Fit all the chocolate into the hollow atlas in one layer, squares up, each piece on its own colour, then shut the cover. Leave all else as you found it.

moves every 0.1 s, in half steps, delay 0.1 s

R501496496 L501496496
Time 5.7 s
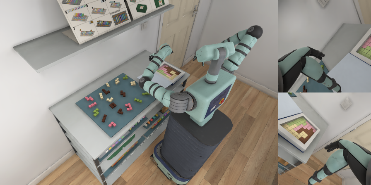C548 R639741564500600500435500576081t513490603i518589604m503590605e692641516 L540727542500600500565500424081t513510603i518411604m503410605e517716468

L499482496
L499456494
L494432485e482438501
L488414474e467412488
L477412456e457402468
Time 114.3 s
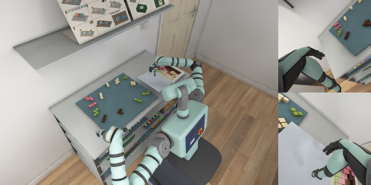C548 R529762545504599491459510591061t512503605i518576606m503576605e616724530 L460737372500600500580500440081t513510603i518411604m503410605e494737301

R401496463510518504500
R401498463510518504500
R400498465508516503500
R402500465508516503500
R418512470508514503500
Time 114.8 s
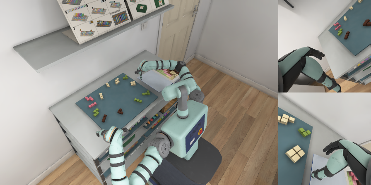C548 R501763536501600498474502597061t512503605i518576606m503576605e584724525 L460737372500600500580500440081t513510603i518411604m503410605e494737301

R437524477506512503500
R467534488
R494538497
R504524501
hold
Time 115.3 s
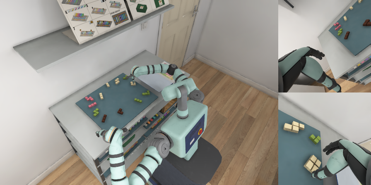C548 R494771534500600500478500598061t513503605i518576606m503576605e574728521 L460737372500600500580500440081t513510603i518411604m503410605e494737301

R504498499500500500500
hold
R504500501t500502500i500499500m500497500
R504518503t500505500i500497500m500495500
R506534501m500495500
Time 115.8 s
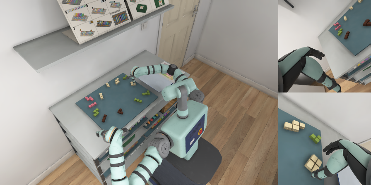C548 R494773534501600500479500598058t513504605i518575606m504574605e574729521 L460737372500600500580500440081t513510603i518411604m503410605e494737300

R504532501t500504500i500497500m500496500
R504524501t500503500i500497500
R504514499i500496500
R502508498i500500499m500499500
Rt500505500i500499500m500498500
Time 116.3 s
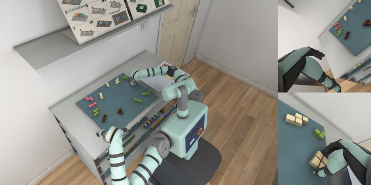C548 R495779534501600500478500598049t513509605i518571605m504570605e574732522 L460737372500600500580500440081t513510603i518411604m503410605e494737301

Rt500501500m500499500
Rt500501500i500497500m500497500
Rt500504500i500495500m500495500
Rm500495500
Rt500504500i500495500m500495500
Rt500499500i500495500m500500499
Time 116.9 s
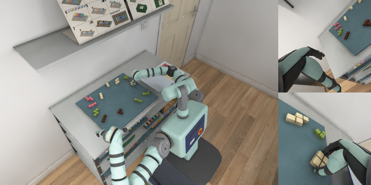C548 R495780534501600500478500598041t513513605i518566605m504566606e574733522 L460737372500600500580500440081t513510603i518411604m503410605e494737301

Ri500498500
Rt500505499m500498499
Rt500507499
Ri500499499
Ri500497500m500497500
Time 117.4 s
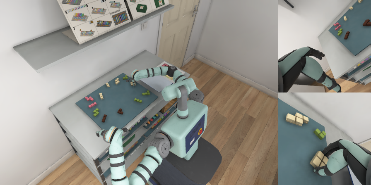C548 R495780534501600500478500598040t513513604i518565606m504565605e574733522 L460737372500600500580500440081t513510603i518411604m503410605e494737301

hold
Ri500497500
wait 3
R504498501
R506498501
hold
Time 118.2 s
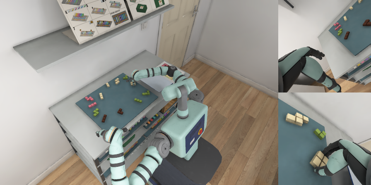C548 R495780534501600500478500598040t513513604i518565606m504565605e575733522 L460737372500600500580500440081t513510603i518411604m503410605e494737301

hold
hold
R493470491
R489442484
R496422489500496500500
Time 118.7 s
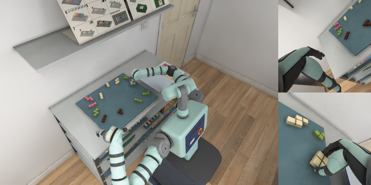C548 R493772532501600500478500598040t513513604i518565606m504565605e573729521 L460737372500600500580500440081t513510603i518411604m503410605e494737301

R512418500500492500500
R536444516498480500500
R554476527496468499500
R563494533496464499500
R565496533496464499500
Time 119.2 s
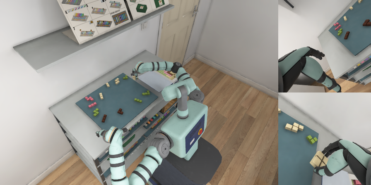C548 R503762537501600498457502590040t513513604i518565606m504565605e587726526 L460737372500600500580500440081t513510603i518411604m503410605e494737301

R564496531496464497500
R562496531494464497500
R560498528494464497500
R558498526497462495500
R556498526497462495500
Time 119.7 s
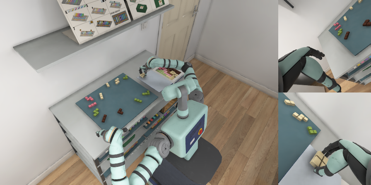C548 R520762545505600496429506570040t513513604i518565606m504565605e609729531 L460737372500600500580500440081t513510603i518411604m503410605e494737300

R555498523497464495500
R555498523497464495500
R557496524497462495500
R557496524499462496500
R557498524499464496500
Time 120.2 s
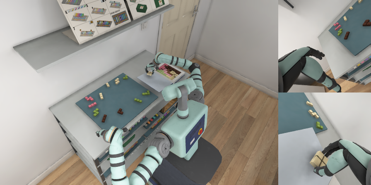C548 R535762551510599496409511540040t513513604i518565606m504565605e623730530 L460737372500600500580500440081t513510603i518411604m503410605e494737301

R555498521499464496500
R555498521499462496500
R555498523499462496500
R555496523499464494500
R555496521501464494500
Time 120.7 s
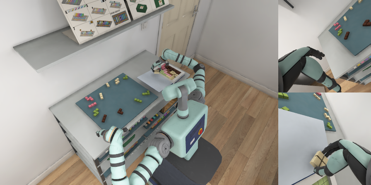C548 R552762558515599500401515502040t513513604i518565606m504565605e631730528 L460737372500600500580500440081t513510603i518411604m503410605e494737301

R557498522501462496500
R557498522501462496500
R555498521501464494500
R555496521501464494500
R555498521503464494500
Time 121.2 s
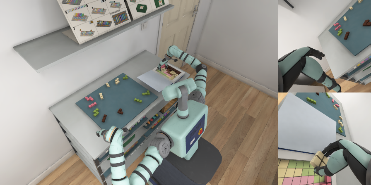C548 R568762565518598506407519468040t513513604i518565606m504565605e635730527 L460737372500600500580500440081t513510603i518411604m503410605e494737301

R555498521503464494500
R555500521501462494500
R555502521503462494500
R556506520503464496500
R552512519503466496500
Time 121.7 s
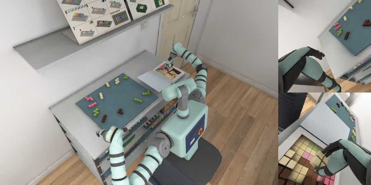C548 R583764571517597515425523438040t513513604i518565606m504565605e635730527 L460737372500600500580500440081t513510603i518411604m503410605e494737301

R548518518503470494500
R533526512503480496500
R517530505502488498500
R510518500
hold
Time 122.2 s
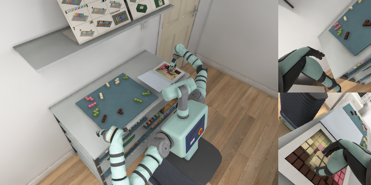C548 R589770574517597519435525428040t513513604i518565606m504565605e636733527 L460737373500600500580500440081t513510603i518411604m503410605e494737301

hold
R500496498
R500498498
R501504496502498500500
R499512492504498501500
R501516494504498501500
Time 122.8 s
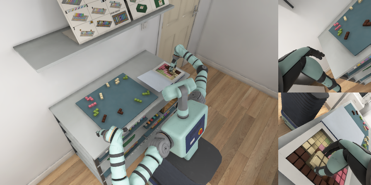C548 R589772573517596520436526428040t513513604i518565606m504565605e637733526 L460737373500600500580500440081t513510603i518411604m503410605e494737301

R503516496
R502514498
R502510498
R504504501
R506500503
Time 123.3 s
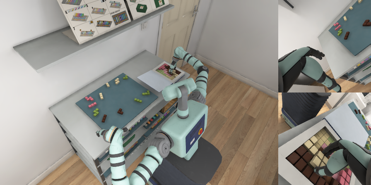C548 R589776574516596521436527428040t513513604i518565606m504565605e638734526 L460737373500600500580500440081t513510603i518411604m503410605e494737301

hold
hold
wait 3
R501496496
hold
R500498498
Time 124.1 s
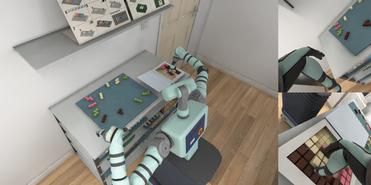C548 R589776574516596521436527428040t513513604i518565606m504565605e638734526 L460737372500600500580500440081t513510603i518411604m503410605e494737301

hold
hold
Rt501504500
Rt500501500i500499500m500499500
Rt500499500i500501500m500501500
Rt500499500i500502500m500502500
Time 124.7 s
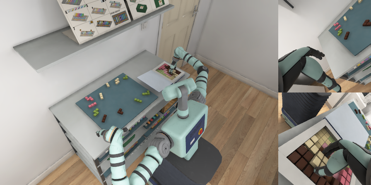C548 R589776574516596521436527428042t513511604i518565606m504565605e638735526 L460737372500600500580500440081t513510603i518411604m503410605e494737301

Rt500498500i500503500m500503500
Ri500502500m500502500
R500494498t500499500
R501484496t500501500
R499476496t500501500
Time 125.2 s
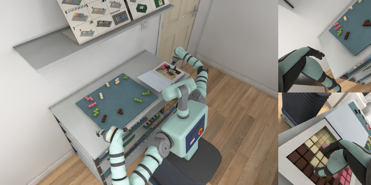C548 R589774574516596521436527428045t513510604i518568606m503568605e638734526 L460737373500600500580500440081t513510603i518411604m503410605e494737301

R501480496
hold
hold
R500498498
R500494498
R499472496
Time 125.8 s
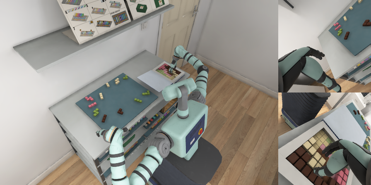C548 R589773573516596521436527428045t513511604i518568606m503568605e638733526 L460737373500600500580500440081t513510603i518411604m503410605e494737301

R490452486t500499500i500501500m500501500
R468452462498498502500
R444464438495496503500t500498500i500502500m500502500e494484501
R433476428495494503500
R428486423495494503500t500498500i500502500m500502500
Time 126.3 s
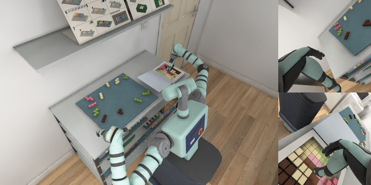C548 R576762560514597520438524425048t513509604i518569606m503569605e637729526 L460737372500600500580500440081t513510603i518411604m503410605e494736300

R426494423495494503500
R426496423495494505500t500498500i500502500m500502500
R428498421495494505500
R428498421493494503500t500498500i500502500m500502500
R426498421493494503500
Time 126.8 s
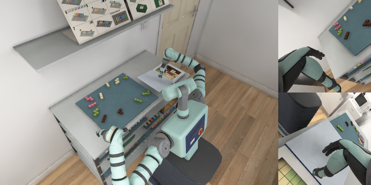C548 R557762541511598517442520421052t513507604i518572606m503572605e629732529 L460737372500600500580500440081t513510603i518411604m503410605e494736301

R426498421495494505500t500498500m500502500
R428496423495496505500i500501500
R428496423493496503500t500498500i500502500m500502500
R426498423495494503500m500501500
R428498423495494505500t500498500i500502500m500502500
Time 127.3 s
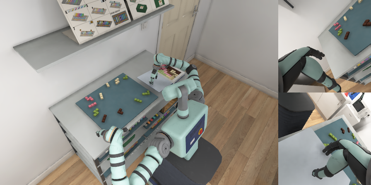C548 R535762520508599513445516418056t513505604i518574606m503574605e612736531 L460737372500600500580500440081t513510603i518411604m503410605e494736300

R430498423495494505500m500501500
R428498423495494503500t500498500i500502500m500502500
R428496423493494503500
R428498423493494505500
R428498423495494505500
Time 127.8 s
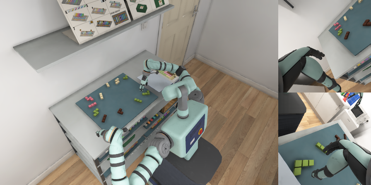C548 R512762496505600508451510414060t513503604i518576606m503576605e590738528 L460737372500600500580500440081t513510603i518411604m503410605e494737300

R429498425495496503500
R429498425495496503500
R430498423495494505500
R430498423495494505500
R428498425495494503500
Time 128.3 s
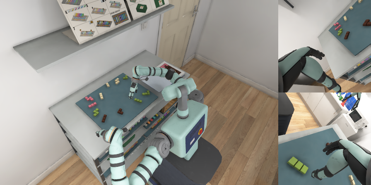C548 R494762477503600505455506411061t513503604i518576606m503576605e567739517 L460737372500600500580500440081t513510603i518411604m503410605e494737300

R428502425495496503500
R429506427495496505500
R436514432495494505500
R445524440495496503500
R464530461497498504500
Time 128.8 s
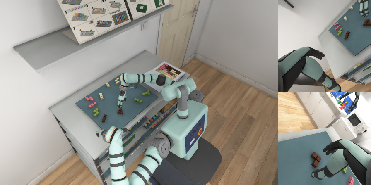C548 R473767457501600500459501409061t513503604i518576606m503576605e549740499 L460737372500600500580500440081t513510603i518411604m503410605e494736300

R483532483
R497520495
hold
hold
hold
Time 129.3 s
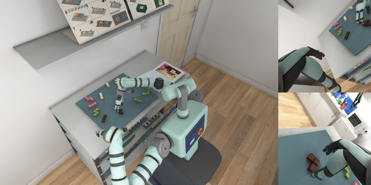C548 R472771456500600500459500409061t513503604i518576606m503576605e547743496 L460737372500600500580500440081t513510603i518411604m503410605e494736300

hold
hold
hold
R504496503
hold
hold
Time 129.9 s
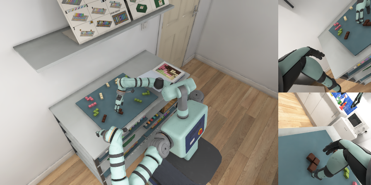C548 R472771456500600500459500409061t513503604i518576606m503576605e547743496 L460737372500600500580500440081t513510603i518411604m503410605e494736300

hold
R506518499500498500500t500505500i500496500m500495500
R508536499498496500500
R506534499t500505500i500496500m500495500
R504524499t500501500i499500500m500499500
R502514500t500505500i500497500m500498500
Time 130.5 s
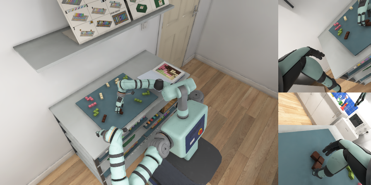C548 R472778456500600499461500408051t513508604i518572606m503571605e548748497 L460737372500600500580500440081t513510603i518411604m503410605e494736301

R502508500t500501500i500498500
Rt500502500i500499500
R504498501t500499500i500499500
Rt500502500i500498500m500497500
Rt500504500i500496500m500495500
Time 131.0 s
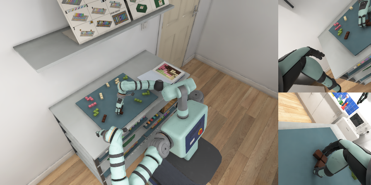C548 R472780456500600499461500408047t513510605i518570606m503569605e548748497 L460737372500600500580500440081t513510603i518411604m503410605e494736300

Rt500505500i500496500m500495500
Rt500504500i500495500m500495500
Rt500499500i500495500m500499500
Rt499500500i500499500
Rt500505499i500498499m500498499
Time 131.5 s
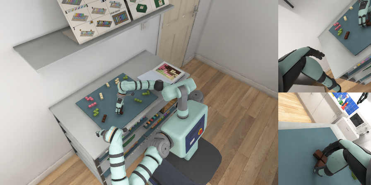C548 R472780456500600499461500408042t513511605i518565606m503565606e548748497 L460737372500600500580500440081t513510603i518411604m503410605e494736300

Rt500507499
hold
hold
R504470501i500497500
R505442509m500497500
